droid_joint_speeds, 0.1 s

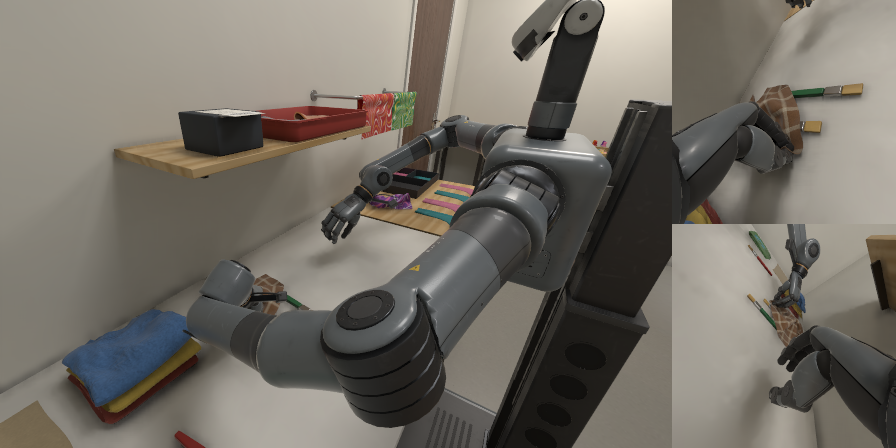R joints 72 69 -88 109 -83 20 144, 501 -32 873, 31 9 -95, 20 97 16, 36, tips 17 21 123, 26 73 124, 6 73 125, -15 74 121. L joints 20 81 -42 89 -64 42 120, 512 328 797, -1 1 -100, -64 77 1, 0, tips 16 -41 123, 24 -52 125, 6 -49 125, -13 -48 121. Torso joints 605. Base. Camera 85 688 1317, 46 -77 -43, -85 -52 2

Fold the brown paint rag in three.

[0.00, 0.00, 0.00, 0.00, 0.00, 0.00, 0.00, 0.63, 0.000, 0.000, 0.000, 0.000, 0.000, 0.000, 0.000, 0.000, 0.000, 0.000, 0.000, 0.000, 0.00, 0.00, 0.00, 0.00, 0.00, 0.00, 0.00, 1.00, 0.000, 0.000, 0.000, 0.000, 0.000, 0.000, 0.000, 0.000, 0.000, 0.000, 0.000, 0.000, 0.000, 0.000, 0.000, 0.00]
